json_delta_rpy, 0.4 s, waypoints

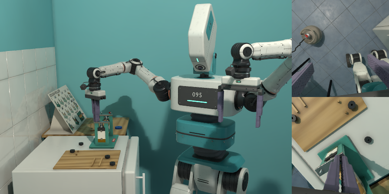R 223 -567 166, -1 1 -100, -18 -98 0, 5. L 352 264 299, 0 0 -100, 0 -100 0, 128. Base. Camera 1494 612 607, -82 -55 -18, -55 83 -1

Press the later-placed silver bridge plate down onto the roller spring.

{"right": {"position": {"x": 6.5, "y": -3.5, "z": -1.0}, "rotation": {"roll": -0.2, "pitch": -1.1, "yaw": -51.7}, "grip": 0.00}, "left": {"position": {"x": 1.3, "y": -1.2, "z": -0.1}, "rotation": {"roll": 0.1, "pitch": 0.1, "yaw": 0.0}}, "base": {"forward": 0.1, "left": 0.0, "turn_left": 0.0}}
